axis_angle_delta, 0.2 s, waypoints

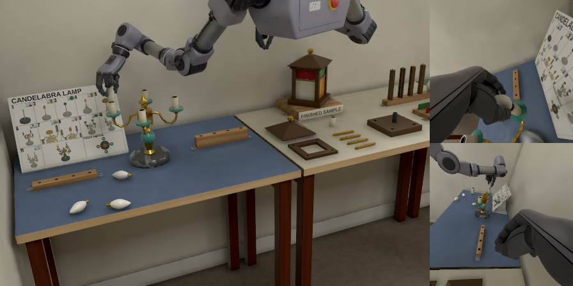R 395 -256 376, -21 25 -94, 66 75 5, 0, tips 15 41 124, 21 52 125, 5 49 125, -12 41 60, -27 39 55. L 594 375 294, 0 0 -100, 11 -99 0, 30, tips 15 -24 125, 23 -70 125, 5 -68 125, -11 -40 66, -27 -38 59. Base. Camera -1017 1212 831, 71 -58 -40, -65 -76 -5

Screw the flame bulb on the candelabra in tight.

right position: 0.0 -0.1 -0.1; rotation: -0.57 -0.25 -0.78 0.5; thumb: 0.0 0.3 -0.2; index: 0.0 -0.2 -0.1; middle: 0.0 0.0 -0.1; ring: 0.0 0.0 0.0; little: 0.0 0.0 0.0
left position: -0.1 0.1 0.0; rotation: 0.00 0.00 -1.00 8.4; gripper: 1.1; thumb: 0.1 -1.2 -0.3; index: 0.0 0.5 -0.1; middle: 0.0 0.5 -0.2; ring: 0.0 0.0 -0.3; little: 0.0 0.0 -0.3
base: 0.1 0.0 -0.1
